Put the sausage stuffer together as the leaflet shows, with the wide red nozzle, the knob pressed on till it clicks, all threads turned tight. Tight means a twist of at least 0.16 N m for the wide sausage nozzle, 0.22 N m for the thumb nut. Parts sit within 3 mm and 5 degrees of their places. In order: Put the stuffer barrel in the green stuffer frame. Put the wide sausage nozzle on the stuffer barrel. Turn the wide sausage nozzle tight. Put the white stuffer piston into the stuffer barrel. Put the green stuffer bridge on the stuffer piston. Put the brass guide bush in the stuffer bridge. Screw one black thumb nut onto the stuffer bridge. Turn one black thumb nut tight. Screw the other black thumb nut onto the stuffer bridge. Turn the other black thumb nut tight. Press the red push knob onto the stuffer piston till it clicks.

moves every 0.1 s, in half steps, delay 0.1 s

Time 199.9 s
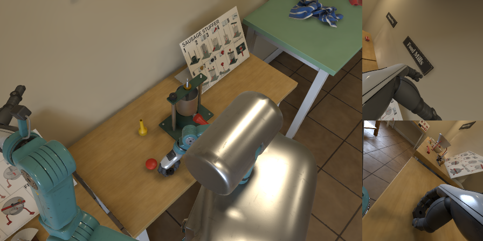C555 R488815401500600500411500454026t515524624i524566625m506565625e577748418 L406619346472511595594486530096t515512623i521394624m504394625e438683298

R500444502i499494499
R500434508500502498500
R503422525501506496500
R504416542501512492500t501511498
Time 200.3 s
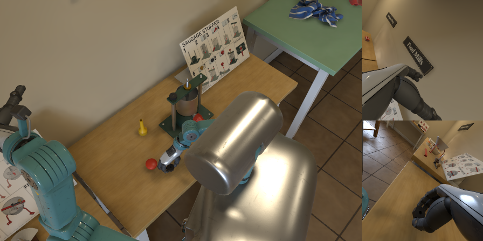C555 R488803402501600500411501454026t515524624i524566626m506565625e579745423 L406619346472511595594486530096t515512623i521394624m504394625e438683298

R507414552502514490500
R509414561502514488500e497468540
R512416565500514488500t501512497i499493498
R514416566500514488500m500495498
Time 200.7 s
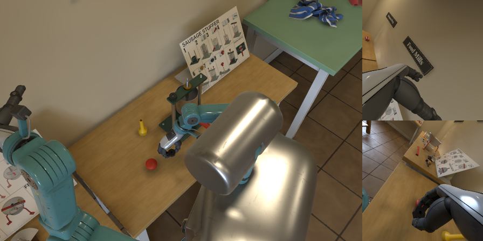C555 R490785414508600501407508463026t515525624i524566626m506565625e579738431 L406619346472511595594486530096t515512623i521394624m504394625e438683298

R518416566500514488500t502511497
R522418565500512488500
R527418564500512490500
R531420563499512494500t502514497i499492498e515452527
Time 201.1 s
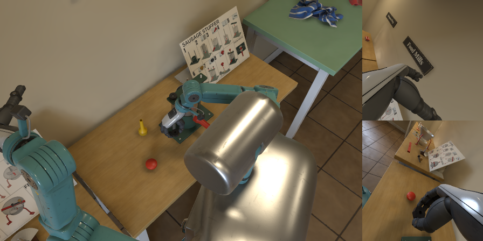C555 R494767427516599500405515472026t516524624i524566626m507565625e579727440 L406619346472511595594486530096t515512623i521394624m504394625e438683298

R537422562499512496500t502516497m499494498e523458519
R541424563498512498500i498491498e526464511
R544428567500512502500e526476501
R546434572499510506500t501513496i498491497m500495498
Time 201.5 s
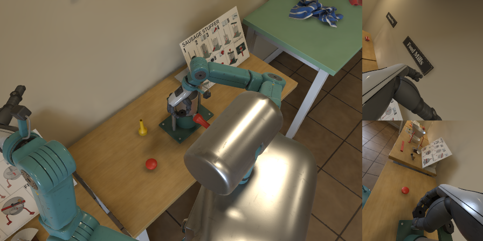C555 R502751440518598498403517481025t516525624i524566626m506565625e585720442 L406619346472511595594486530096t515512623i521394624m504394625e438683298

R547440576500510508500t501511498i499492498m501496499
R546446582500510508500t501510498i499493498m501497499
R545454588502510511500
R540460593504510511500
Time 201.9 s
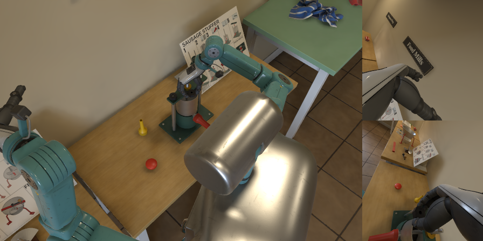C555 R512738456511599496401510488026t515524624i524566626m507565625e589720440 L406619346472511595594486530096t515512623i521394624m504394625e438683298

R537468596504512509500t501510498i499494498
R533476598504512509500
R526488590505510507500t501509498
R520502579505510505500t501510498
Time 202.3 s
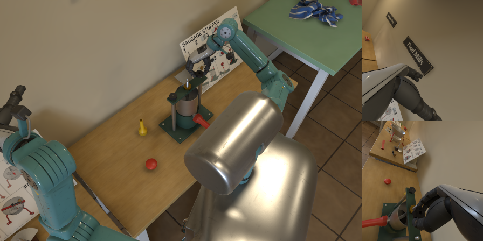C555 R519732476503600498400503496026t515524624i524566625m507565625e588718442 L406619346472511595594486530096t515512623i521394624m504394625e438683298

R513520559504510503500t501511498
R507534538504508503500t502512497i499493498m499496498
R503548519
R501554506t501508498i499495499m500498499
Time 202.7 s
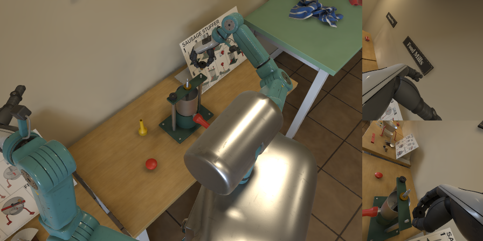C555 R521736487500600500400500501026t515525624i524566625m506565625e588719442 L406619346472511595594486530096t515512623i521394624m504394625e438683298

R500552500t501509498i499494499m500497499
R500540500t501511498
R500522500i499493498m500496499
hold
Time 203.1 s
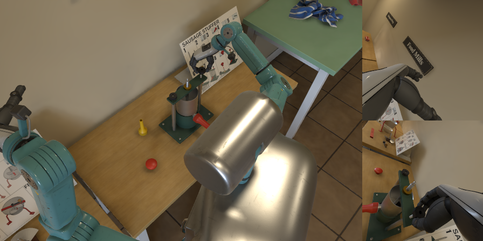C555 R522746487500600500400500502026t515525624i524566626m506565625e588723439 L406619346472511595594486530096t515512623i521394624m504394625e438683298

hold
hold
R500502500
R498502498498500500500
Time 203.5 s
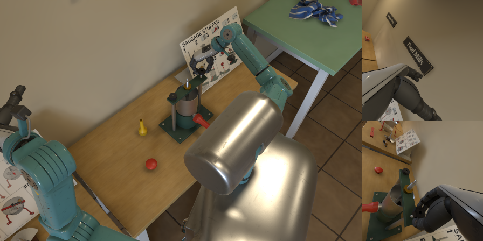C555 R522746487500600500400500502026t515524624i524566625m506565625e588723439 L406619346472511595594486530096t515512623i521394624m504394625e438683298

R498504498t501510498i499494499m500497499
R498506500
R500510500
R500510500t501509498
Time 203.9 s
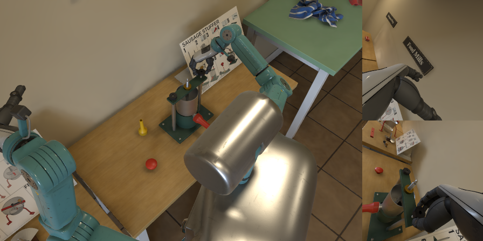C555 R521747487500600500400500501026t515524624i524566626m506565625e588723439 L406619346472511595594486530096t515512623i521394624m504394625e438683298

R500510500
R500510500t501508498m500498499
R500510500
R500512500t501509498
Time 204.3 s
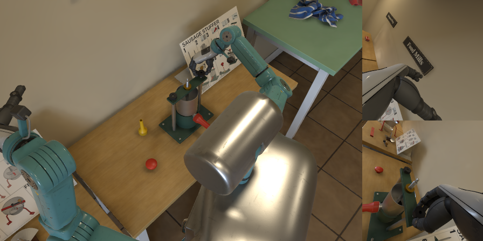C555 R521749487500600500400500502026t515524624i524566626m506565625e588724438 L406619346472511595594486530096t515512623i521394624m504394625e438683298

R500512500m500497499
R500510500t502510498m500496499
R502508498i499493498
Rt502512498i499492498
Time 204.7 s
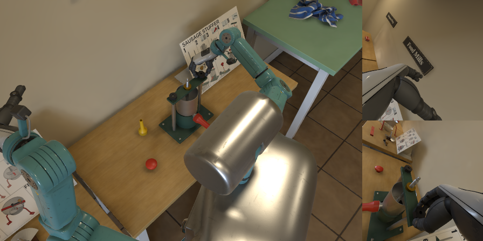C555 R521751487500600500400500502026t515525624i524566626m506565625e588725438 L406619345472511595594486530096t515512623i521394624m504394625e438683298

R500500500t503513497m500495499
hold
hold
Rt502513497
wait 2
R502500498500522500500
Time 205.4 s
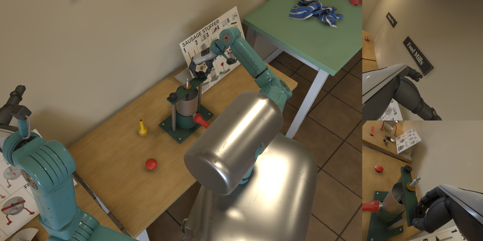C555 R521751487500600500400500502026t515525624i524566626m506565625e588725438 L406619346472511595594486530096t515512623i521394624m504394625e438683298

R502500498500546500500
R500502498500558500500t503512498
R500502498500556500500
R500500498500536500500t504511498i499493498m500496498
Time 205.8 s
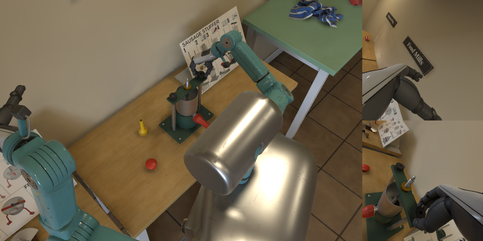C555 R521751487500600500405500532026t514525624i524566626m506565626e590729433 L406619346472511595594486530096t515512623i521394624m504394625e438683298

Rt504510498
Rt504508498i499494498m500496499
Rm500497499
hold
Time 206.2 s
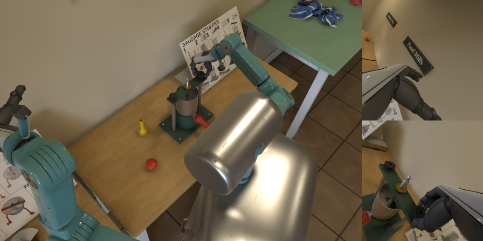C555 R521751487500600500409500542026t514525624i524566625m506565625e591730433 L406619346472511595594486530096t515512623i521394624m504394625e438683298

Rt504511498i499492498m500495498
Rt505513497i499491498m500494498
R502500498t502507499i499496499m500497499
R505500497t500499500i499500500m500500501
R507500493i500501500m500501500
R512498492t500498500i500501500m500501500
R518498489t500497500i500501499m500501499
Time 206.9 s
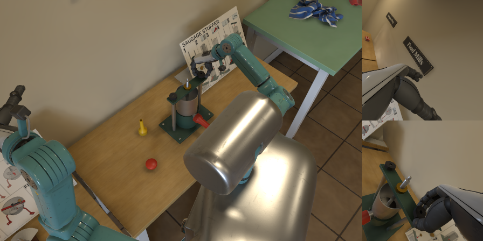C555 R522750486500600500409500542031t514524624i524570626m506570626e591730432 L406619346472511595594486530096t515512623i521394624m504394625e438683298

R523498488t500496500i500500499m500500499
R525498499t501492500i499505499m500505498
R527498519t501493500i499503499m500504498
R537498529m500501497
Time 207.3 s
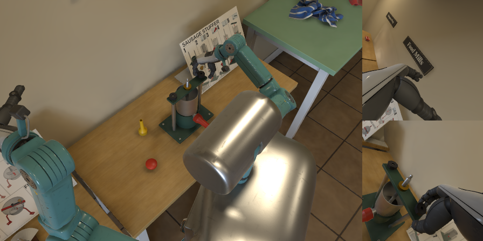C555 R526750487500600500409500542049t515517624i525584626m506579625e593730431 L405619345472511595594486530096t515512623i521394624m504394625e438683298

R549500521i498495499m500500499
R551500497i498491499m500499500
R544500472i499489499m500499501
R525500456i500490500
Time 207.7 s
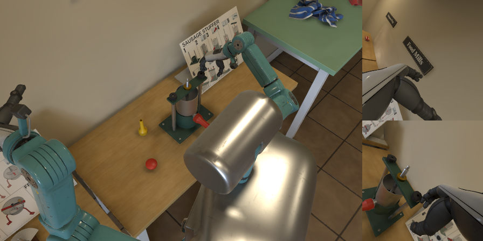C555 R535750487500600500409500542049t515515624i522580625m506579625e596731427 L406619346472511595595486530096t515512623i521394624m504394625e438683298

R499500449i501494500
R483500452i501500500
R474500454i501503500
R464504465
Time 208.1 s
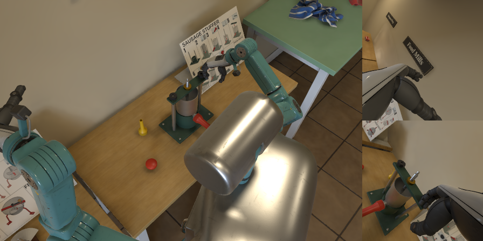C555 R533750477500600500409500542046t515515624i524576625m505576625e598734422 L406619346472511595594486530096t515512623i521394624m504394625e438683298

R452504485i500502501m501503501
R451504511m501504501
R461502535
R483500548
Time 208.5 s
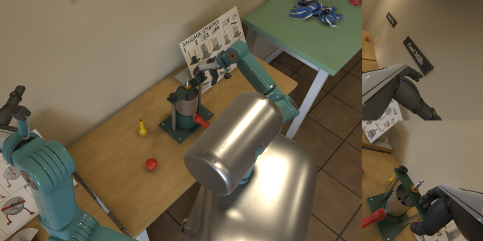C555 R524750478500600499409501542048t515515624i524578625m507578625e594733427 L406619345472511595594486530096t515512623i521394624m504394625e438683298

R505500552
R523500551500502500500
R534500547m498496499
R545500533m499495499
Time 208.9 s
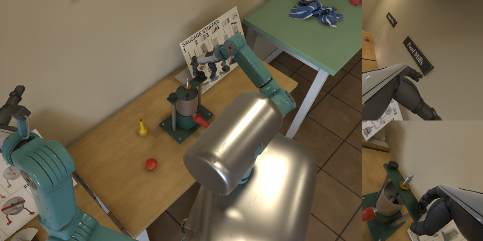C555 R527750488500600499409500542052t515515624i525585626m507580626e592730431 L405619346472511595594486530096t515512623i521394624m504394625e438683298

R553500510i498492499
R550502485i499489499m500499500
R536502462i500489499
R513500450i501492499
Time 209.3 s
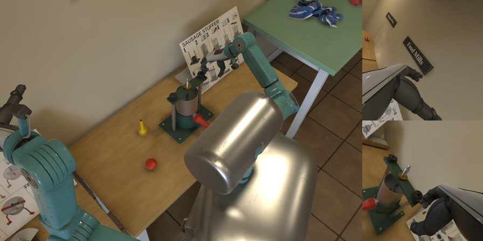C555 R536750486500600499409500542047t515515624i523577625m506578625e596732426 L406619346472511595595486530096t515512623i521394624m504394625e438683298

R493500448i501498500
R478500453i500503501
R467502459i500504501
R458504474
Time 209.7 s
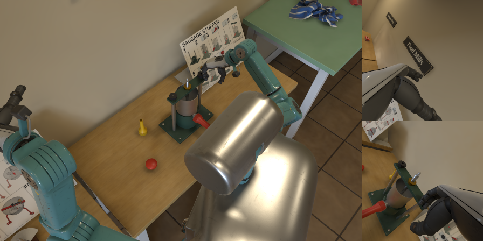C555 R532750477500600500410500543046t515515624i524577625m506575625e597735422 L406619346472511595594486530096t515512623i521394624m504394625e438683298

R450504497m501504501
R455504522i500501500m501505501
R473502544
R494500552m500501500
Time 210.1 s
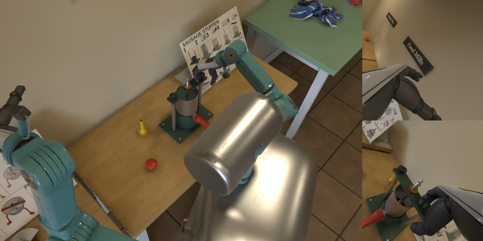C555 R524751479500600499409501542048t515515624i524578625m508579625e593733428 L406619345472511595594486530096t515512623i521394624m504394625e438683298

R512500555
R528502548
R540500538m498495499
R549500521i499495500
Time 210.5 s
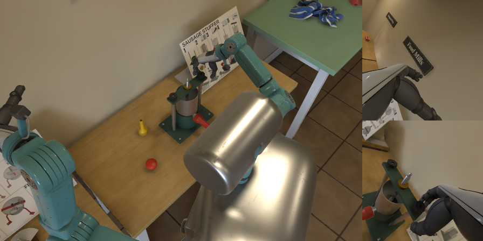C555 R528750489500600499409500542052t515515624i525586625m507579625e592730431 L405619346472511595594486530096t515512623i521394624m504394625e438683298

R555500498i499491500m500499500
R546502474i499489499
R525500454i500489499
R502500445
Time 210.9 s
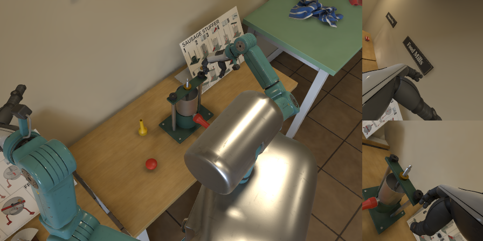C555 R536750485500600499409500542047t515515624i523576625m507578625e596733425 L406619346472511595595486530096t515512623i521394624m504394625e438683298

R486500446i501501500
R474502456i500504501
R462504466
R454504487m501503500
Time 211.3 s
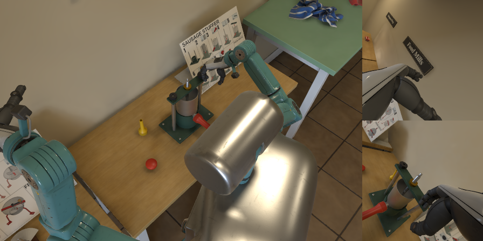C555 R531750476500600500410500543047t515515624i524578625m506576625e597735422 L406619345472511595594486530096t515512623i521394624m504394625e438683298

R451504511m501504501
R465502534m500502501
R485500546
R505500552
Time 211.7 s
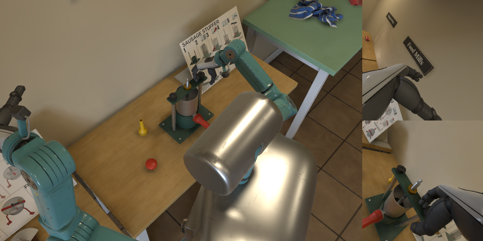C555 R524751480500600499409501541049t515515624i523578626m508581626e592733428 L406619345472511595594486530096t515512623i521394624m504394625e438683298

R520502557m498498500
R532502547m498495499
R545500529
R553500508i499494499
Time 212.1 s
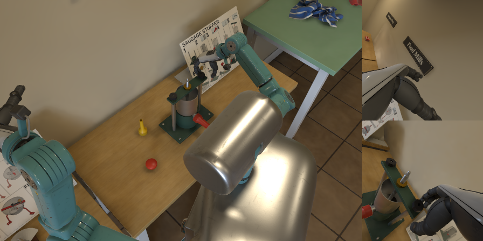C555 R529751489500600499409500542052t515515624i524586626m506579625e592731431 L406619346472511595594486530096t515512623i521394624m504394625e438683298

R554502484i499490499
R538502462i500489499
R512500449i501492499
R490500447i501499500
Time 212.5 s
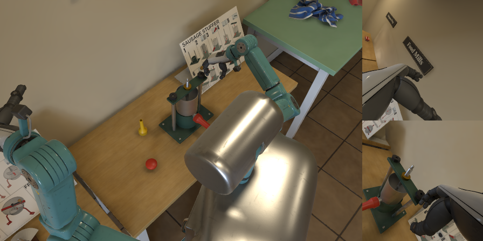C555 R536751483500600499409500542047t515515624i523575625m506578625e596734424 L406619345472511595594486530096t515512623i521394624m504394625e438683298

R479500451i500503501
R469502460m501501500
R458504476
R451504499i500501500m501504501
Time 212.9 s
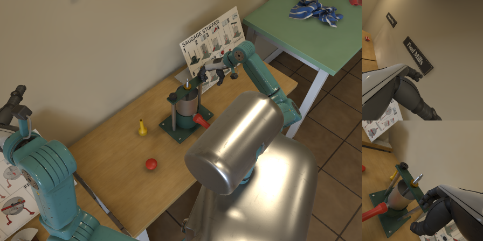C555 R530751475500600500409500542047t515515624i523578626m506576625e596736422 L406619345472511595594486530096t515512623i521394624m504394625e438683298

R455504524m501504501
R474502540m500502500
R501500547
R506500546
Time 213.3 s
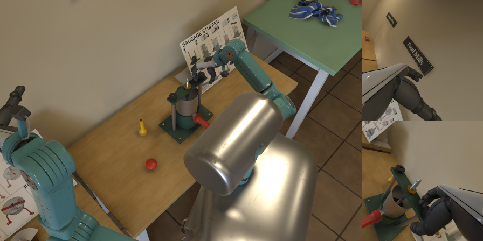C555 R524751481500600499409501541050t515515624i523578625m508583626e592733428 L405619345472511595594486530096t515512623i521394624m504394625e438683298

R489500537m498496500
R479500523m498494500
hold
R496500501m500499500
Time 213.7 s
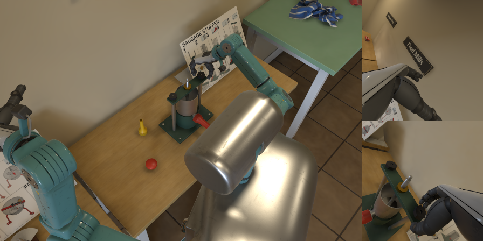C555 R522751486500600499409501542048t515515624i524578625m506578626e590731432 L406619346472511595594486530096t515512623i521394624m504394625e438683298

hold
hold
hold
hold
R516498493
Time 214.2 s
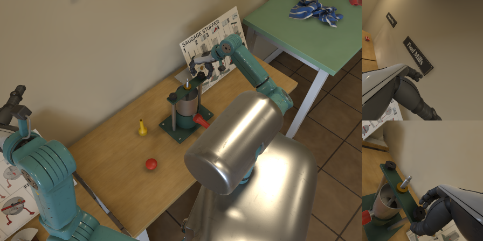C555 R522751486500600499409500542048t515515624i524578625m506578626e590731432 L406619346472511595594486530096t515512623i521394624m504394625e438683298

R530498491
R531500508
R529502528
R540500528i499495499
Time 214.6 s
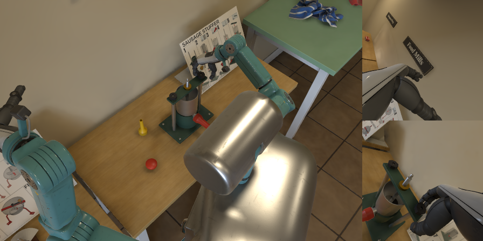C555 R526751487500600499409500542052t515515624i525584626m506580626e591731431 L406619345472511595594486530096t515512623i521394624m504394625e438683298

R551502512i499492500
R550502485i499490500
R536500462i500489500
R510500449
